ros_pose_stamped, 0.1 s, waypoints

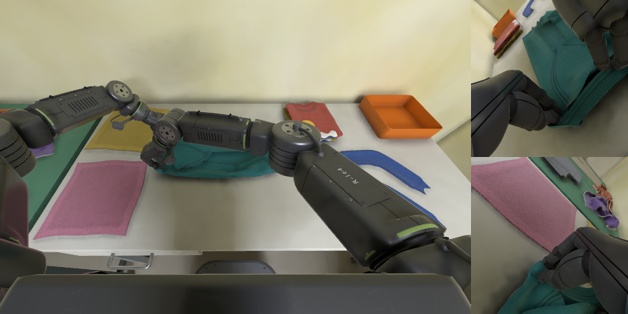R 440 254 816, 0 0 -100, 0 100 0, 0, tips 12 32 105, 18 42 106, 4 42 106, -11 38 103, -24 40 92. L 566 257 816, 0 0 -100, -4 100 0, 0, tips 11 -35 104, 18 -43 106, 2 -41 104, -10 -38 102, -23 -40 92. Base. Head 0 54. Camera 127 2 1311, 58 0 -81, 0 -100 0
right_pose: {position: {x: 0.4401, y: 0.2540, z: 0.8163}, orientation: {x: 0.000, y: -1.000, z: 0.000, w: 0.000}}
right_gripper: {position: 0.0000}
right_thumb: {thumb_x: 0.0124, thumb_y: 0.0319, thumb_z: 0.1045}
right_index: {index_x: 0.0185, index_y: 0.0421, index_z: 0.1055}
right_middle: {middle_x: 0.0042, middle_y: 0.0423, middle_z: 0.1060}
right_ring: {ring_x: -0.0105, ring_y: 0.0378, ring_z: 0.1026}
right_little: {little_x: -0.0237, little_y: 0.0400, little_z: 0.0921}
left_pose: {position: {x: 0.5659, y: 0.2568, z: 0.8158}, orientation: {x: 0.019, y: -1.000, z: -0.001, w: 0.000}}
left_gripper: {position: 0.0000}
left_thumb: {thumb_x: 0.0114, thumb_y: -0.0355, thumb_z: 0.1042}
left_index: {index_x: 0.0181, index_y: -0.0426, index_z: 0.1056}
left_middle: {middle_x: 0.0023, middle_y: -0.0414, middle_z: 0.1043}
left_ring: {ring_x: -0.0104, ring_y: -0.0380, ring_z: 0.1020}
left_little: {little_x: -0.0233, little_y: -0.0396, little_z: 0.0919}
base: {forward: 0.0000, left: 0.0000, turn_left: 0.000}
head: {pan: -0.002, tilt: 0.948}

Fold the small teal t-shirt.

right_pose: {position: {x: 0.4407, y: 0.2421, z: 0.8407}, orientation: {x: -0.001, y: -1.000, z: -0.001, w: 0.003}}
right_thumb: {thumb_x: 0.0183, thumb_y: 0.0711, thumb_z: 0.0791}
right_index: {index_x: 0.0141, index_y: 0.0184, index_z: 0.0923}
right_middle: {middle_x: 0.0041, middle_y: 0.0294, middle_z: 0.0984}
right_ring: {ring_x: -0.0105, ring_y: 0.0377, ring_z: 0.1026}
right_little: {little_x: -0.0235, little_y: 0.0407, little_z: 0.0920}
left_pose: {position: {x: 0.5665, y: 0.2450, z: 0.8399}, orientation: {x: 0.019, y: -1.000, z: -0.001, w: 0.000}}
left_thumb: {thumb_x: 0.0188, thumb_y: -0.0734, thumb_z: 0.0786}
left_index: {index_x: 0.0151, index_y: -0.0195, index_z: 0.0926}
left_middle: {middle_x: 0.0043, middle_y: -0.0319, middle_z: 0.0983}
left_ring: {ring_x: -0.0104, ring_y: -0.0392, ring_z: 0.1026}
left_little: {little_x: -0.0226, little_y: -0.0400, little_z: 0.0918}
base: {forward: 0.0009, left: 0.0000, turn_left: 0.000}
head: {pan: 0.001, tilt: 0.943}
